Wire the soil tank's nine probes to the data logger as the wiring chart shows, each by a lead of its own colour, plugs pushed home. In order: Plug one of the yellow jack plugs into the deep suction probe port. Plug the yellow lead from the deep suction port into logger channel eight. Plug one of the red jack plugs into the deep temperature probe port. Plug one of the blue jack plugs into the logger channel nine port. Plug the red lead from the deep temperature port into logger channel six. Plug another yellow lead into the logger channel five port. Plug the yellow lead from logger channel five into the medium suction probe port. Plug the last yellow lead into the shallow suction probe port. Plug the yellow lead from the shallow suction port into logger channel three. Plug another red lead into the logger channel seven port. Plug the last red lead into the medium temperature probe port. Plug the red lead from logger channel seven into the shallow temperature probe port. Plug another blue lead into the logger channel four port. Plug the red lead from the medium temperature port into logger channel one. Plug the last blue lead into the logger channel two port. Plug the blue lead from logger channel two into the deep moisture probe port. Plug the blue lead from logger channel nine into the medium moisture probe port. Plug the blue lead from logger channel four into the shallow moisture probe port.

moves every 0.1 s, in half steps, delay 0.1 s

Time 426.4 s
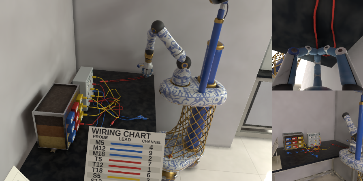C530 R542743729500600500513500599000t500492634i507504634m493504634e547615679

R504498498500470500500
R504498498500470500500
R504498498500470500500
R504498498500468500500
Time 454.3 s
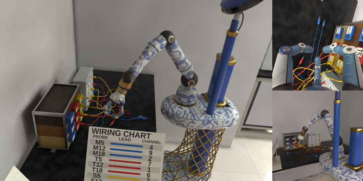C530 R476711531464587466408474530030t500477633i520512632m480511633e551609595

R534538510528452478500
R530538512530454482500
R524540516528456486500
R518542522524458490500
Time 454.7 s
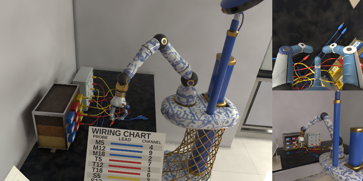C530 R485719533488596476401486492030t500477633i520512632m480511633e543616597

R508542528520464494500
R500544532520466496500
R496542534518470498500
R496542534514472498500
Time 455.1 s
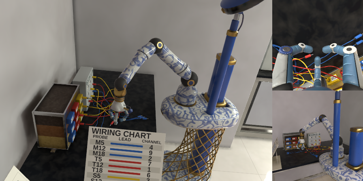C530 R487728539498599489407494463030t500477633i520512632m480511633e537622595

R496538532512474500500
R494534528512476500500
R496522518508484500500
R498510510
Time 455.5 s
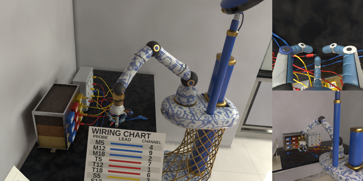C530 R486737547500600499418500443030t500477633i520512632m480511633e533627594

hold
hold
hold
R492508512502498500500
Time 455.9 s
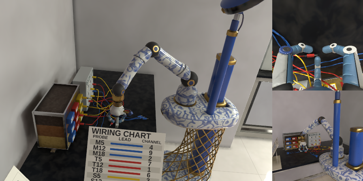C530 R486738548500600500418500442030t500477633i520512632m480511633e533628594

R484518526
R480522534500496500500
R480524534
R480524532
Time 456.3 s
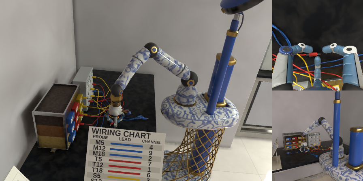C530 R483742553500600500420500441030t500477633i520512632m480511633e532630596

R484526526
R490528518
R496526508t500503500i498499500m502498500
R500524502t500506500i493496500m505496503
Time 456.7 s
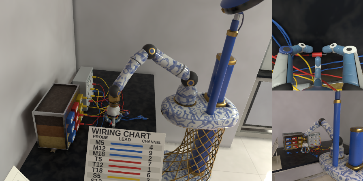C530 R480746558499600500420500441027t500477633i520512632m484511628e529633598

Ri492495501m504496506
Rt500504500i496497500m498501507
R504514502t500504500i496498500m496501508
Rt500504500i499500500m496502509
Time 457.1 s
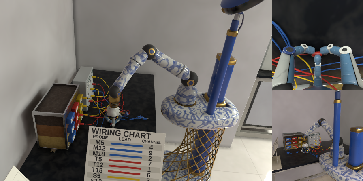C530 R480747558499600500420499441011t500484633i513508633m493505624e529633598

Rt500501499i496498498m495502508
Rt500504497i492495495m498500506
Rt500506495i488493492m502498503
Rt500507496i488494492
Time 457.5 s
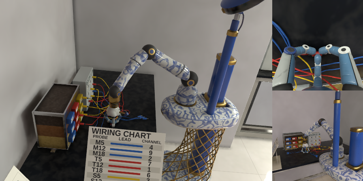C530 R480747558499600500420499441006t500487632i511504632m494504623e529634598

Rt500506496i490497494m501499505
hold
hold
R500508502t500505497i493499497
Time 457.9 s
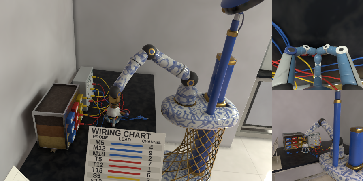C530 R480748558499600500419499441002t500488632i509500631m496503622e529634598

R500502502t500501498i498502498m496501507
R500490502t500494500i506506501m489505510
R500482500t500489501i511510501m485508509
R500486500i511510502m485508507
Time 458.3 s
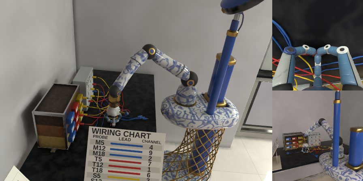C530 R480746558499600500419500441009t500485632i511504631m491506628e529633598

hold
Ri503503501m496502501
Rm499500500
hold
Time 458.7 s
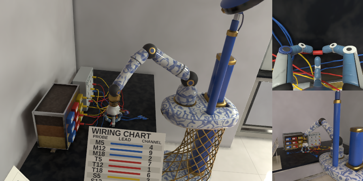C530 R480745558500600500419500441030t500477633i520511633m480512633e530632599

hold
hold
R498500500502494500500
R498502500502488500500
R498504500500486498500
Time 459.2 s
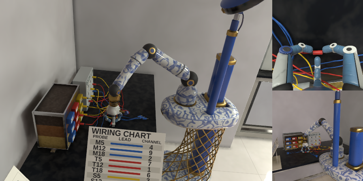C530 R480745558500600501421500438030t500477633i520511633m479511633e530633598

R496506502500488498500
R498514502500492500500
R500520500
R500514500
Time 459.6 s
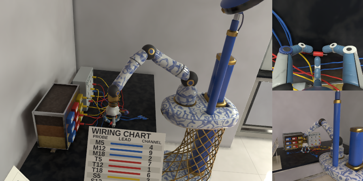C530 R479747558500600501426501433030t500477633i520511633m479511633e529634599

R500506500m501500500
hold
hold
hold
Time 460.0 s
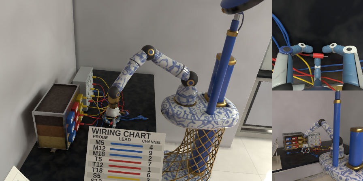C530 R479748558500600501426500433030t500477633i520511632m480512633e528635599

hold
hold
R500500500
Rt500503500i498499501m503498500
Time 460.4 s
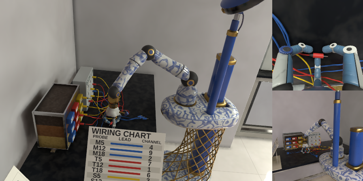C530 R479748558500600500426500433030t500477633i520511632m480512633e528635599

R500500500t500508500i493496501m507496500
Rt500501499i498499499m502499499
Rt500504498i494497497m506497497
R500500500t500507496i491495494m509494494
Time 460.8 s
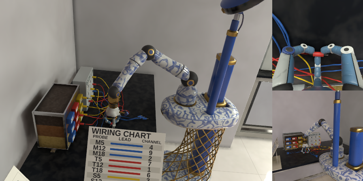C530 R479748558500600501426500433021t500481632i516509632m484509632e528635599

Rt500506497i493496496m508495495
Rt500504498i495497497
Rt500504498i495498498m507495496
hold
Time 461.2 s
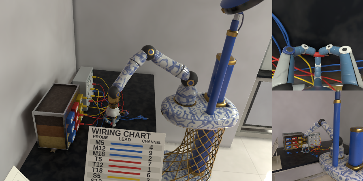C530 R479748558500600501426500433013t500485631i512505629m487509631e528635599

Rt500505498i494499498m508494496
Ri494499497m508494495
Rt500506498m509494495
Rt500506497i493498496m509493494
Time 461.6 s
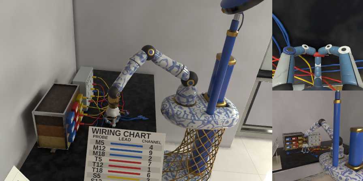C530 R479748558500600501426500433012t500486631i511504630m487509632e528635599

Rm510493494
Rt500506497m510492494
R500498498i492498496
R504484492t500507496m510492493
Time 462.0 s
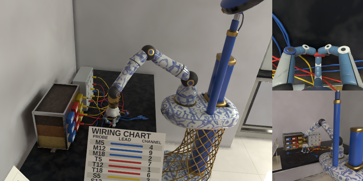C530 R479748558500600501426500433011t500486631i511503630m487510632e528635599

R508472482m511491492
R514474468
R520484454500498500500
R522492444500496500500
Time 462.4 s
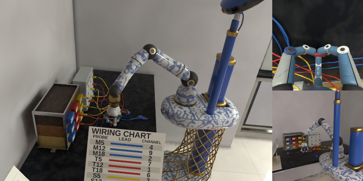C530 R481744553500600501426500433010t500487631i510502630m488510632e530632597

R524494440500496500500
R524496442500494500500
R524496440500494500500e500508472
R522498440498494500500e500510470
